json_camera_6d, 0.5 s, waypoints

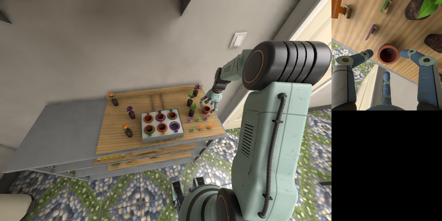R 299 -28 769, 0 61 79, -24 -77 59, 70, tips 0 -43 147, 37 22 146, -37 21 147. Base. Camera 668, 0 -61 -79
{"arm": {"position": [0.299, -0.028, 0.769], "rotation": [-0.970, 0.190, -0.152, -0.243, -0.769, 0.591], "gripper": 0.070, "thumb": [0.000, -0.043, 0.147], "index": [0.037, 0.022, 0.146], "middle": [-0.037, 0.021, 0.147]}, "base": [0.000, 0.000, 0.000]}

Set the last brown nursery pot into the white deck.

{"arm": {"position": [0.292, -0.020, 0.774], "rotation": [-0.970, 0.190, -0.151, -0.242, -0.770, 0.590], "gripper": 0.070, "thumb": [0.000, -0.044, 0.147], "index": [0.037, 0.022, 0.146], "middle": [-0.038, 0.022, 0.147]}, "base": [0.000, 0.000, 0.000]}
